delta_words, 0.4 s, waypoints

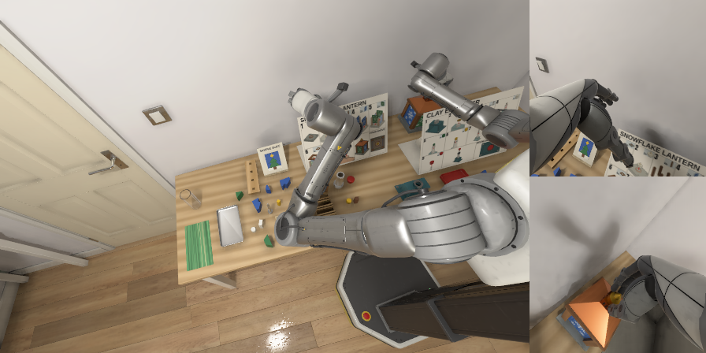R 650 876 892, 1 100 0, 90 -1 44, 25, tips 15 29 134, 26 70 135, 7 71 135, -11 46 61. L 78 595 633, 35 72 59, 79 11 -61, 104, tips 9 10 133, 25 -112 135, 7 -113 135, -11 -113 131. Base. Camera 1853, -13 86 50, 99 15 0

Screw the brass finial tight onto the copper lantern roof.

R right 0 open 15t499493500i499509500m499507500r500497509 L right 0 B500500500
